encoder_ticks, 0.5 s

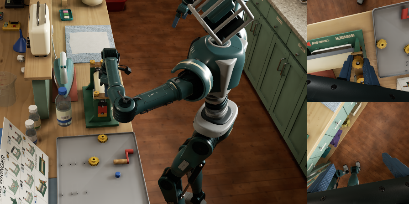R joints 135 74 -106 129 -75 95 -126, 356 -288 1193, 26 1 -96, 0 -100 -1, 110. L joints 77 66 -69 115 -92 100 65, 407 299 1063, 1 1 -100, -28 96 1, 24. Torso joints 468. Base. Camera -415 1521 2286, 33 -68 -65, -86 -50 9
3584,2890,847,3513,1193,3126,620,110,2926,2794,1259,3353,1005,3190,2782,24,468,0,0,2048

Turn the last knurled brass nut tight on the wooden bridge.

3577,2894,843,3518,1184,3119,620,110,2915,2790,1262,3353,991,3190,2256,14,473,0,0,2048
